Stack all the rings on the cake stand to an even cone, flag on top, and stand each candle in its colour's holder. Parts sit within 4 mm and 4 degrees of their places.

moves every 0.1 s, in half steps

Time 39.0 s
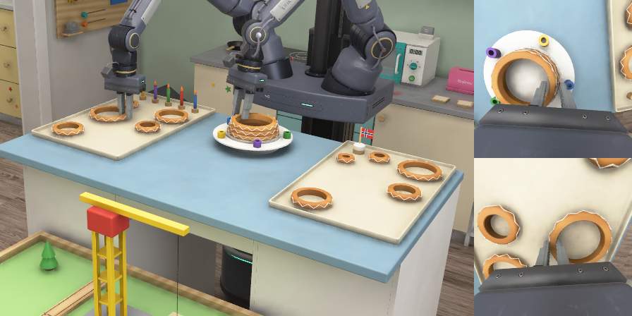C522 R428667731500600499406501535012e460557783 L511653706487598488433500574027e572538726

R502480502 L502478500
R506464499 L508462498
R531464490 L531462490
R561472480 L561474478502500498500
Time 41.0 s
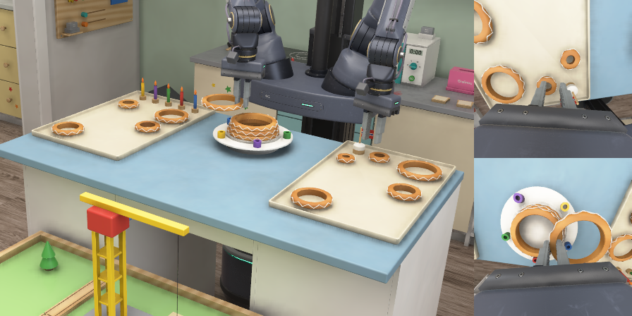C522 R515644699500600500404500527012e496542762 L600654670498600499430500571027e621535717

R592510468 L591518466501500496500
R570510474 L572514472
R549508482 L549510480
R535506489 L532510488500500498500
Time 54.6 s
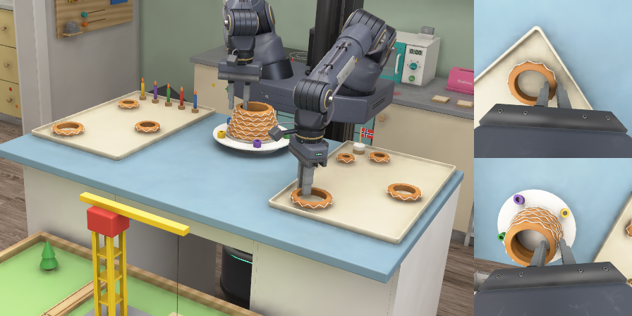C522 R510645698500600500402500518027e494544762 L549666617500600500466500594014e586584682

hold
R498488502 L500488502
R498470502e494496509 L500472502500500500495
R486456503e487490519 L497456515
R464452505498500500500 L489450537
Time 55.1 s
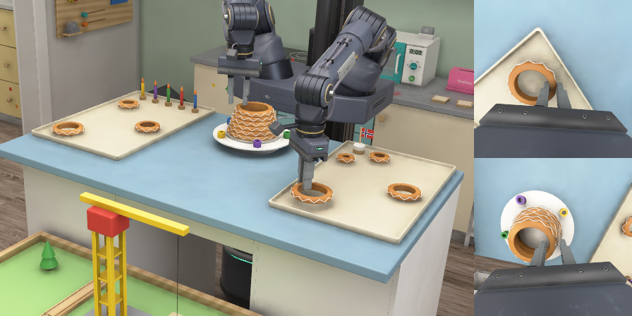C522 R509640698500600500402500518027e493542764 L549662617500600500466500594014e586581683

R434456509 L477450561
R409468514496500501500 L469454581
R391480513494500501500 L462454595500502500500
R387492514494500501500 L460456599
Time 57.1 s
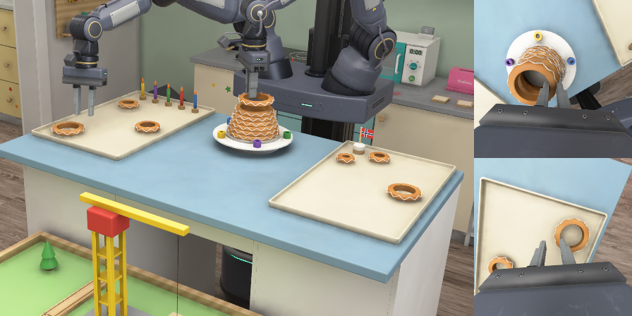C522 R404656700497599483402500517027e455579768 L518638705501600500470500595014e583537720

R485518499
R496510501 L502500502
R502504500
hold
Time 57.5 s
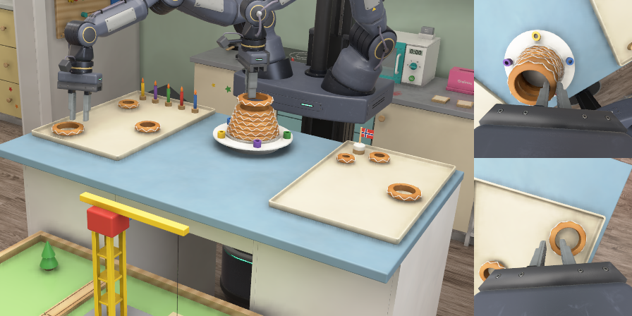C522 R401659699497598482402500517027e454583767 L518638705501600500470500595014e583537720

hold
hold
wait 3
R504496501 L504500499
hold
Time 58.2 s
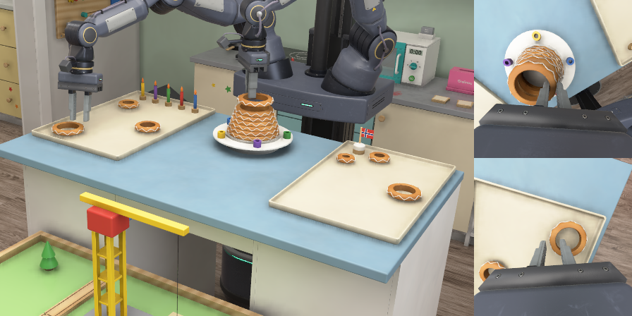C522 R402659699497598483402500517027e454582767 L518638705501600500470500595014e583537720

R504496499
L504498501
hold
R504506501 L502502502
R505520503 L500510500
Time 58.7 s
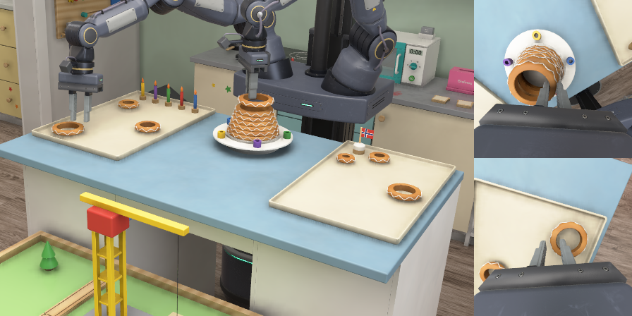C522 R402660699497598483402500517027e454583767 L518638705501600500470500596014e583537720

R503530504 L500514500
R502528502 L502514500
R502522500 L502510502
R502514502 L502506502
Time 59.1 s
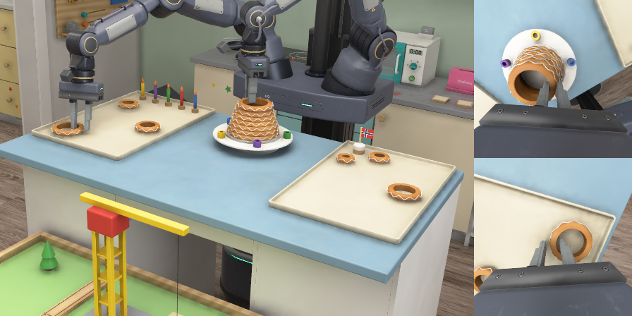C522 R402666699497598483402500517027e453585766 L518641705501600500470500596014e581538719

R502508502
L502502500
hold
hold
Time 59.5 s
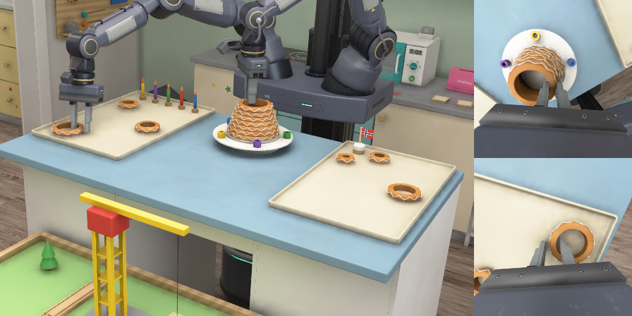C522 R402667699497598483402500518027e453586766 L518642705501600500470500596014e581538719

R502496502500502502483 L502498502500500500513
hold
R504496499500500500500
hold
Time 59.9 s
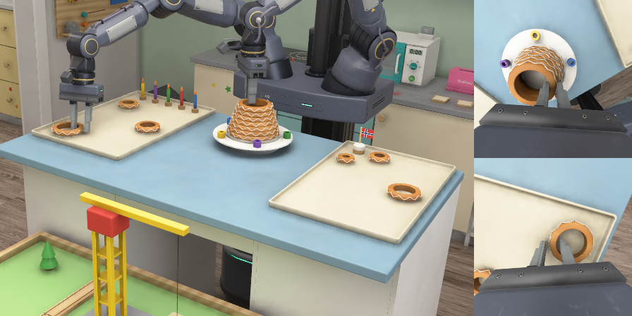C522 R402666699497598483402500518021e453586766 L518642705501600500470500596018e581538719

hold
R502498502
hold
R502498502500500500494
R502488502500500500504 L502488502
R502470502 L504470501
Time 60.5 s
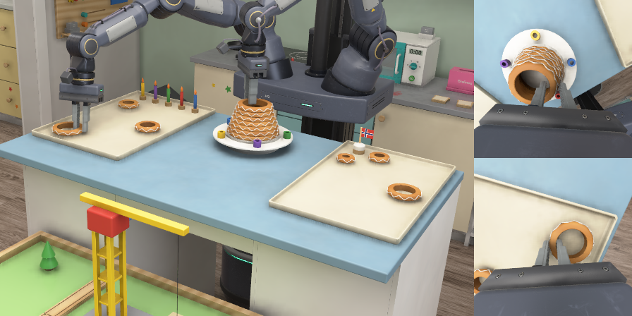C522 R402666699497598483402500518014e453586766 L518641705501600500470500595027e581538719

R518460500 L516462489
R547466501 L539470470
R575472500 L563480449
R594474502e521428522 L579484436500502502500
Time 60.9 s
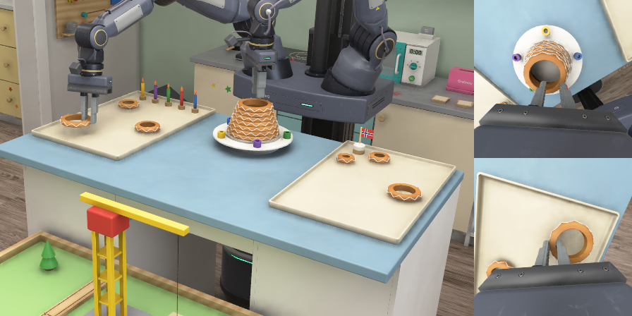C522 R410659699497598483402500518014e456574769 L525635699501600500470500595027e589535719

R604472502 L586486430
R608472501 L590490429
R608472501 L590500427498500498540
R608472501 L587512426498502498540
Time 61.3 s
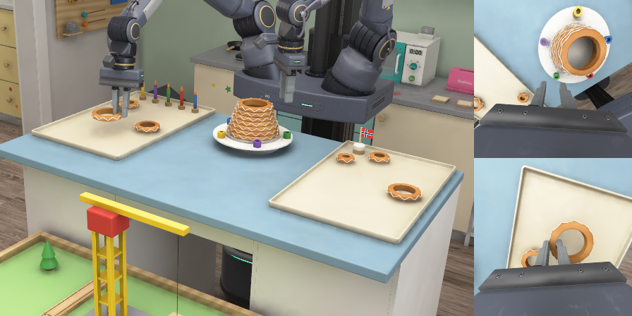C522 R432654699497598482402500518014e463559773 L543633684500600500471500596027e602534717

R604470502 L582526429500502500540
R604468502 L580536429500502500540
R604468502 L578540430500500500540
R606466502 L577540426498500500527
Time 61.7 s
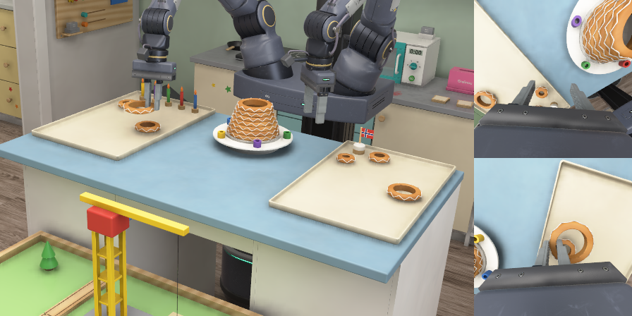C522 R454648699497598482402500518014e472549775 L560640669500600500472500596078e608537712

R602464502 L577538426498502500500
R600460503 L579534425
R598458503 L577530426
R602456500 L581528423
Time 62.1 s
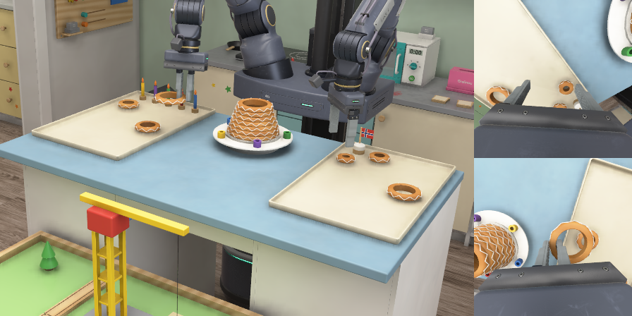C522 R475640700497598482402500518014e482541777 L576648653500600500473500596091e612543705

R604458498 L581528423500502500500
R603462496 L581526423
R604472492 L579524423
R606484489 L579522423
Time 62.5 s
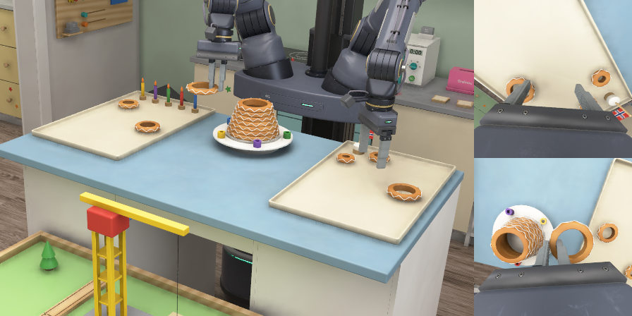C522 R497632698497598483402500518014e491536777 L593654636500600501474499597091e617551697

R606496487 L572520431498502500500
R603502486 L562516441
R597506487 L548512454
R584510490 L533508469
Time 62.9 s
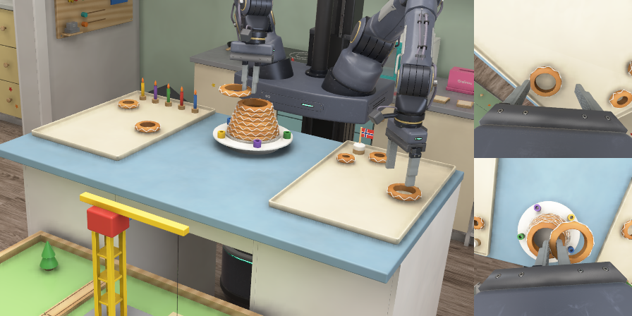C522 R519633695497598483402500518014e500536770 L607658623499600500475500597091e621561690

R564508492 L519506484
R542506496 L507502495
R526504499 L502500500
R513502502
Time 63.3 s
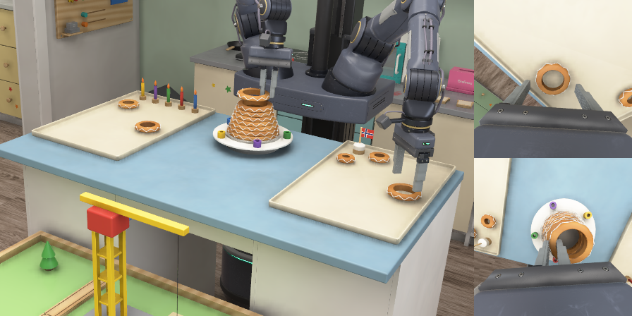C522 R529634694497598483402500518014e506536767 L609659620499600500475500597091e622563689

R504500501
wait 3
L500498502
hold
R497500505 L498498502
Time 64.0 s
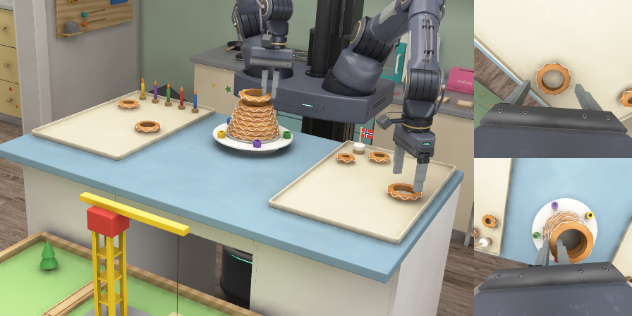C522 R530635693497598483402500518014e506537766 L609659620499600500475500597091e622563689

L496498503
hold
R498498502
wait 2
R500504502 L498508502
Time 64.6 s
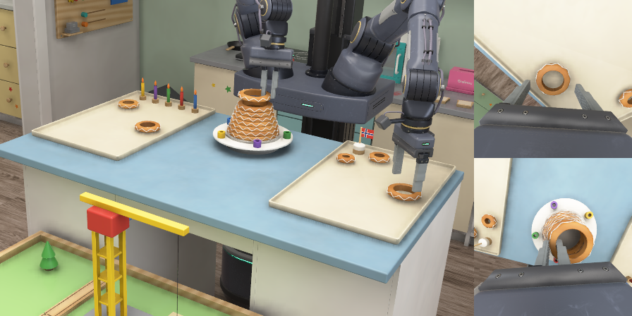C522 R530635694497598483402500518014e506537766 L609659620499600500475500597091e622563689

R500512502 L496522503500498498500
R500516502 L497528505
R498514502 L498524502
R499508504e494506491 L500518502
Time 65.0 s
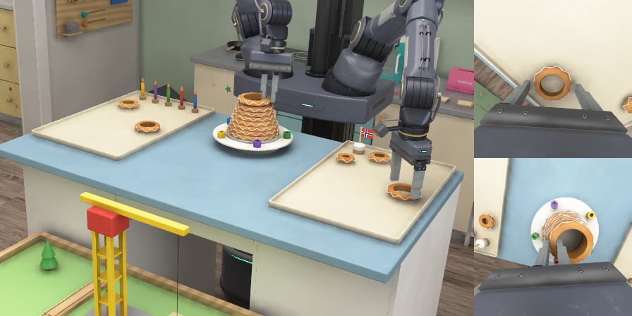C522 R530638693497598483402500518014e506537765 L609664620500600500474500597091e621566687

R499506504 L500512502
L498504502
hold
hold
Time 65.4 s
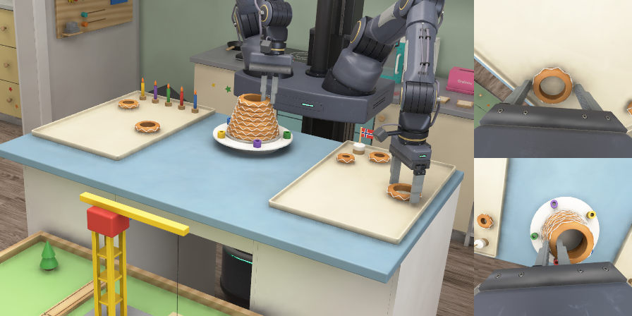C522 R530638694497598483402500518014e505538764 L609666620500600500474500597091e621567687

R500500502500500500513 L500498502498500500483
hold
hold
L498496502
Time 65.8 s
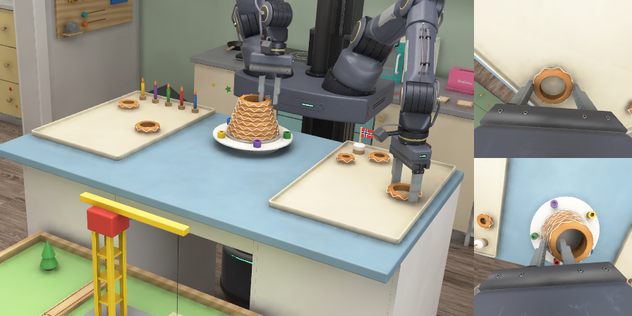C522 R530639694497598483402500518027e505538764 L609667620500600499474501597077e621567687

L498496502500500500496
hold
R498490502 L500490502
R498472502 L500474502
R493458504 L492460510
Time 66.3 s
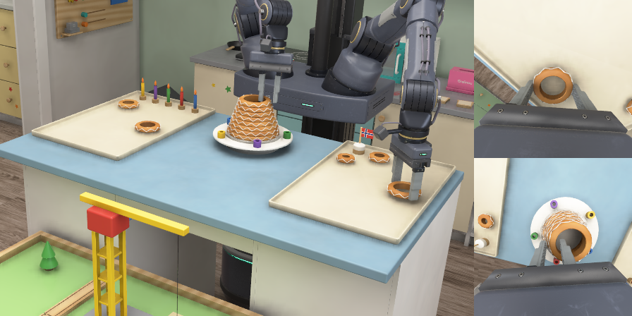C522 R530637694497598483402500518027e505537765 L609665620500600499474501597076e621565687

R473452509 L471460528500498500500
R448458516502500500500 L450466546500496500500
R421470524504500499500 L433468562500492500500
R406486529506500499500 L426468570502490500500
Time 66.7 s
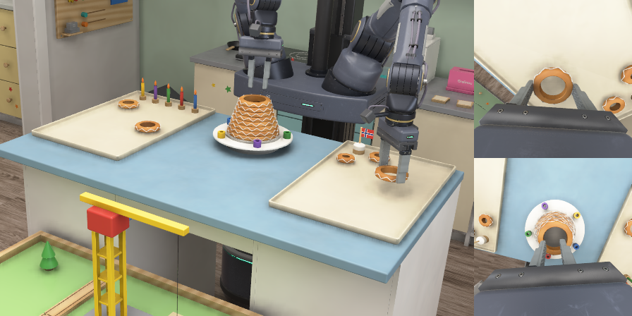C522 R520628696497599484402500518027e500535772 L600657629500600499471501596076e618556693

R400502530506500499500 L422468572502488500500
R400514530506500499540 L422466572500486500500
R401524527506500499540 L422464572500486500500
R403530525506500499540 L424462570500486500500
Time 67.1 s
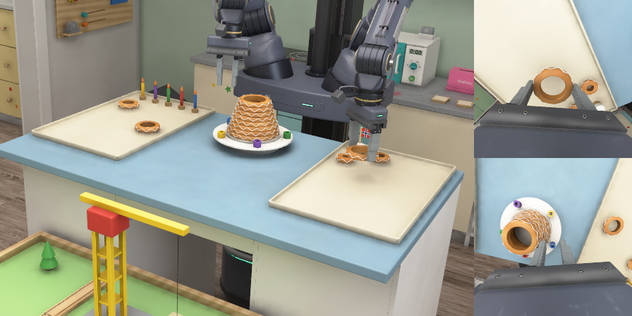C522 R499631702498599489402500518027e491535777 L583650643500600499462501593076e613546701

R403536523506500499540 L424460570502486500500
R405538523508500498540 L426458570502486500500
R406542520508500500536 L426456570500486500500
R406544518506500501500 L426450570500484500500
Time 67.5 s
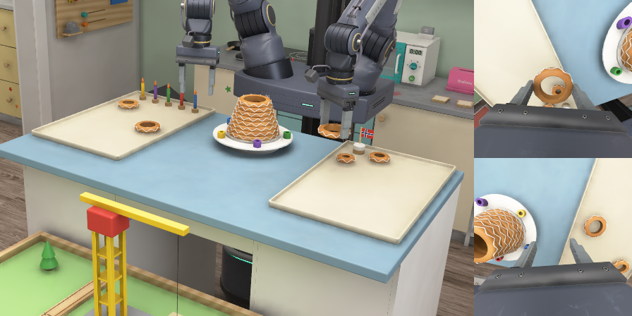C522 R478639706499600494402500518067e483540777 L567642658501600499453501588076e607539709

R410544518504500499500 L430446567500484500500
R407544516506500499500 L429446565500486502500
R409546516 L427452563502486502500
R413548515504500501500 L421462566502486500500
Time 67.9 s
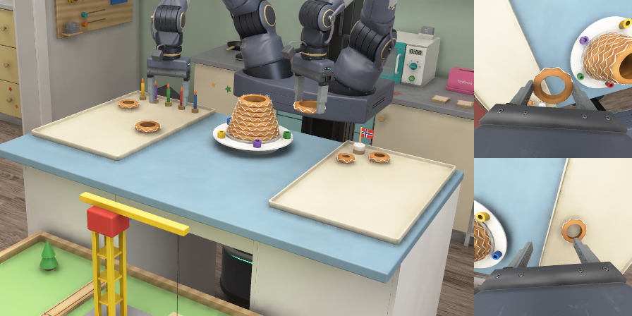C522 R459649709500600498402500517083e474547774 L552631671500600500443501582076e604534716

R429544512504500501500 L417478567500486500500
R449538508 L417492567500488500500
R468530504 L417502567500488500500
R484522503 L419506565500490500500
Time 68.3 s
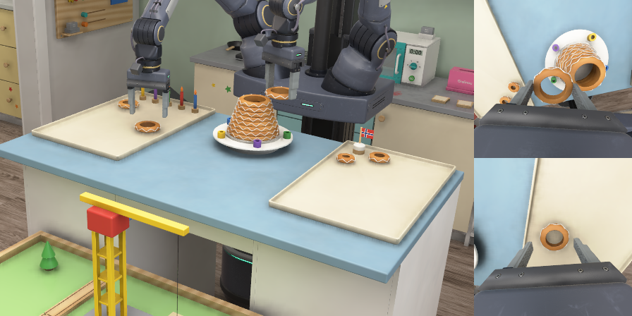C522 R447657711500600500402500517083e469554772 L535629685501600500436501576076e594534720

R496512501 L432508556500492502500
L448508545
L465508531
R502498502 L477506519
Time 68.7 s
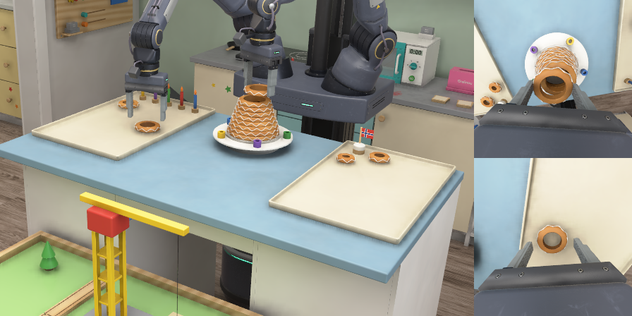C522 R446659711500600500402500517083e468555771 L522631694501600500433501574076e586535721

L489502508
L497500505
hold
L502500502
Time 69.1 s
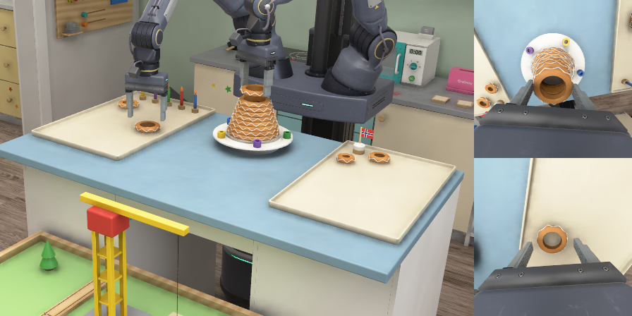C522 R446659711500600500402500517083e468555771 L521632696500600500433500574076e585535721

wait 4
R504498499
L504498499
hold
hold
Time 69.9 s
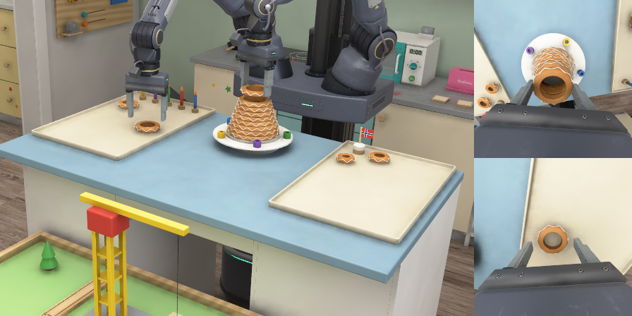C522 R447659711500600500402500517083e468555771 L521632695500600500433500574076e585535721

hold
R503512504500502498500 L502508502
R505526505 L502516502
R505532505 L502518502
